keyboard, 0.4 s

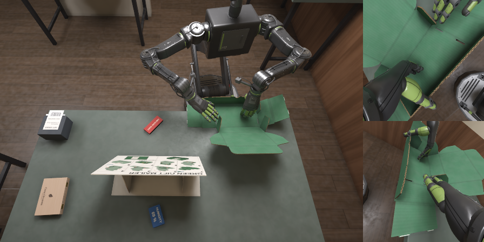R 110 945 553, 0 100 0, 91 0 -40, 30, tips 55 103 75, 27 143 97, 4 153 102, -18 145 97, -40 124 84. L 368 940 596, 12 89 44, 22 -46 86, 96, tips 16 9 124, 21 -103 125, 4 -104 126, -13 -105 122, -28 -103 103. Base. Camera 1763, 1 89 46, 100 -1 0

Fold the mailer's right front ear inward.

R> a80 f2 w27 k1 q5 l2 middle 0 0 1 L> thumb -2 1 -1
